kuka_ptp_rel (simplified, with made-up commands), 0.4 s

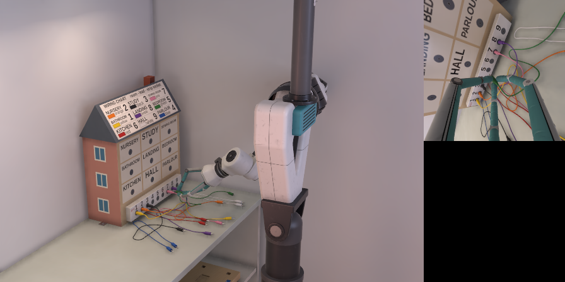R joints 62 78 -120 109 -35 -40 -44, 543 -402 78, 82 -3 -57, -56 17 -81, 8, tips 0 -11 198, 9 6 199, -9 5 199. Torso joints 522. Base. Camera -472 1439 1011, 41 -85 -33, -90 -43 -1

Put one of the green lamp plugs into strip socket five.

PTP_REL {A1 -2.37, A2 -6.78, A3 1.35, A4 -9.18, A5 -2.63, A6 0.52, A7 2.75}
GRIP(0.0)
SET_thumb({thumb_x 0.0, thumb_y -1.2, thumb_z 0.1})
